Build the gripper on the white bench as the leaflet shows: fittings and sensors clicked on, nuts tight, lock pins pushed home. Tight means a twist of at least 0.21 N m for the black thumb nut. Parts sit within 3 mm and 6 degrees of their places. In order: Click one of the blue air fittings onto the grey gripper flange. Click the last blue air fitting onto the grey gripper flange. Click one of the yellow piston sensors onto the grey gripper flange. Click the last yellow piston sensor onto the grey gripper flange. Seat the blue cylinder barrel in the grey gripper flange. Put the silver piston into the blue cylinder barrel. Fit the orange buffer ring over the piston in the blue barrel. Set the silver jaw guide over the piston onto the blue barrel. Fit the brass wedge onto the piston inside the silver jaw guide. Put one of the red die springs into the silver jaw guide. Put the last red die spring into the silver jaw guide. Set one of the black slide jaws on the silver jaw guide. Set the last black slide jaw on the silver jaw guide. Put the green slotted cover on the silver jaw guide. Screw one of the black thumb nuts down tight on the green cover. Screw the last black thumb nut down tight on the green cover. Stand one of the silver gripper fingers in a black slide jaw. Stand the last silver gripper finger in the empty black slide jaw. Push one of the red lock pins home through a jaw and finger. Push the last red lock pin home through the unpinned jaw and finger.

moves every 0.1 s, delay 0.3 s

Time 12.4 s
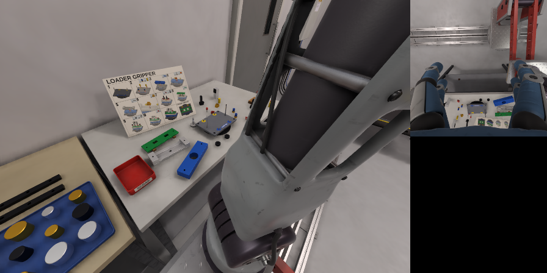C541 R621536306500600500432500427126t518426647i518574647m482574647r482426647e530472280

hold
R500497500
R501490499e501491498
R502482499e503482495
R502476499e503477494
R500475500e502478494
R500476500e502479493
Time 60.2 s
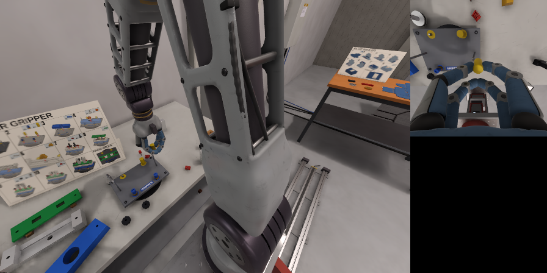C541 R445605347500600499567500575010t518486645i518513646m482502645r482493646e495476300

R453521478
R457523480
R470526486
R484526492
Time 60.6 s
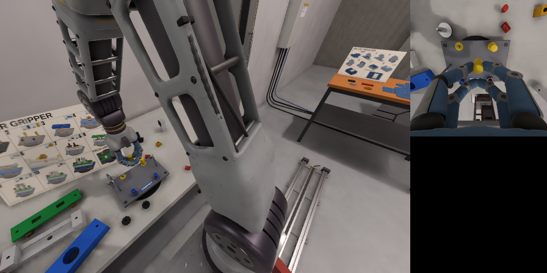C541 R425612337500600499567501575010t518486645i518513646m482502645r482493646e482481302

R494519497
R498508499
hold
R500500501
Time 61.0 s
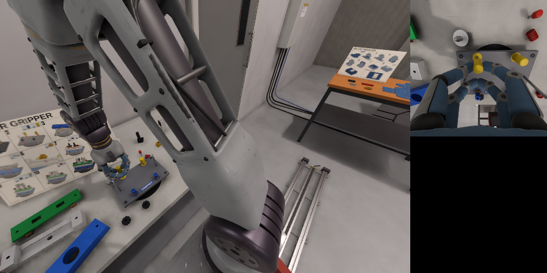C541 R414623332500600499567501575010t518486645i518513646m482502645r482493646e469487303

hold
hold
hold
R500504499501501500500
R500507499
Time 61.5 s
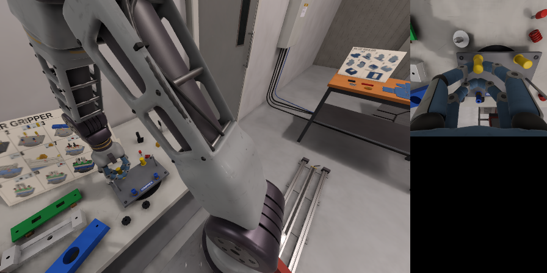C541 R414623332500600499567501575010t518486645i518513646m482502645r482493646e468488304

R500507499501500500500
R500505500
R500506500
R500507500
R500508500
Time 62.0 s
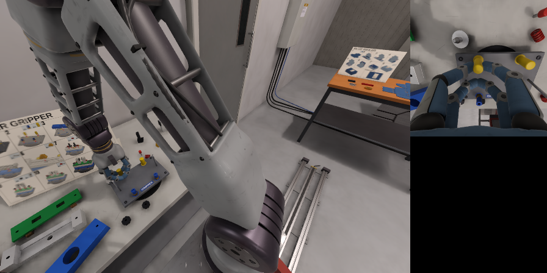C541 R414626331500600500567500574010t518486645i518513646m482502645r482493646e466489304

R500510500
R500510500
R501511500
R501511500
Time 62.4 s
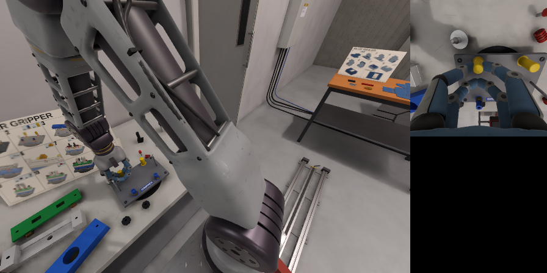C541 R414628331500600500567500574010t518486645i518513646m482502645r482493646e465490305

Ri500455467
R500510500
hold
hold
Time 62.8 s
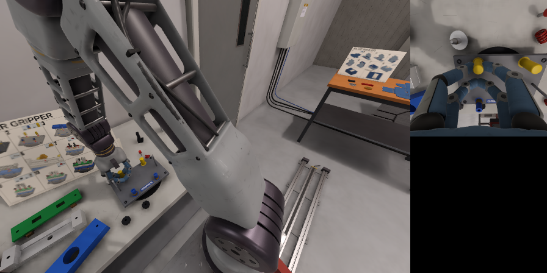C541 R413629332498600501567500574010t518487645i518513645m482502645r482493646e464490305

hold
hold
hold
R500510501
hold
R499510502
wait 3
R499506501
R499502501
R499499502
R499497502
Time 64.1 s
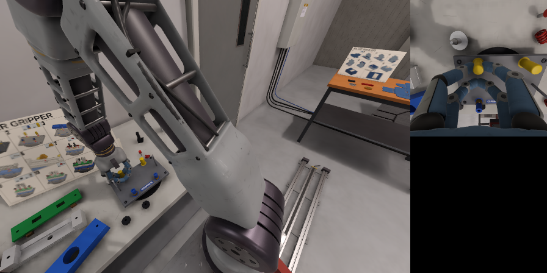C541 R413629332498600501567500574010t518487645i518513645m482502645r482493646e464490305

R499497502
R499497501
hold
hold
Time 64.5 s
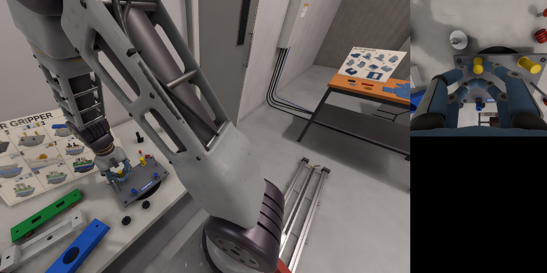C541 R414628332500600500567500574010t518486645i518513646m482502645r482493646e465490305

Rt500518492i500474487m500475484r500526485
Rt499500500i500499500m500499500r500501500
Rt500499500i500501500m500501500r500499500
hold
Rt501500499i500500499m500500499r500500499
Ri500500499m500500499r500500499
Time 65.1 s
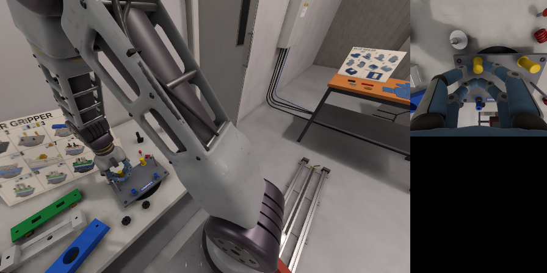C541 R414628332500600500567500574013t517485646i518514646m482504646r482492646e465490305

Rt500496500i500504500m500504500r500496500
Rt500493500i500506500m500508500r500492500
Rt500493501m500512501r500490501
Rt500497501i500502501m500512501
R500494500
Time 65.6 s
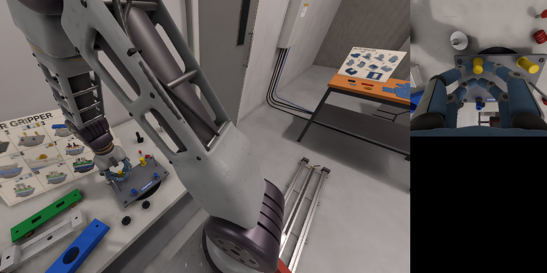C541 R413628332500600500567500574017t518483645i518516646m482506646r482490646e465490305

R500482500t500502500
R500467500t500496500i500505500m500507500r500494500
R500456500t500493500i500508500m500509500r500491500
R498458491500492500500t500489501i500511500m500512500r500488500
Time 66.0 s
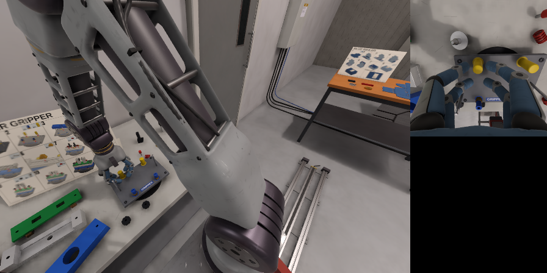C541 R413627332500600500567500574028t518477646i518520647m482518647r482481647e465490305

R495470475500478500500t500489500i500512500m500512500r500488500
R492485460500465499500t500488500i500512500m500512500r500488500
R490496452500457499500t500489500i500512500m500512500r500488500
R488504449500454500500t500494500
